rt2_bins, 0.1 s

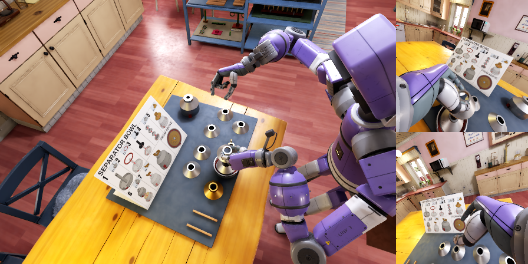R 493 -194 1227, 39 68 -62, 87 -50 0, 26, tips 15 18 124, 15 75 126, 7 44 74, -10 40 66. L 474 -9 1104, 36 -68 -64, -89 -46 0, 20, tips 15 -22 124, 15 -70 125, 6 -44 66, -10 -42 58. Base. Camera 536 397 1874, 6 -55 -84, -100 2 -8

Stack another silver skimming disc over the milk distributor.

0 128 128 128 128 128 128 186 128 128 128 128 128 128 128 128 128 128 128 128 128 128 128 128 128 128 243 128 128 128 128 128 128 128 128 128 128 128 128 128 128 128
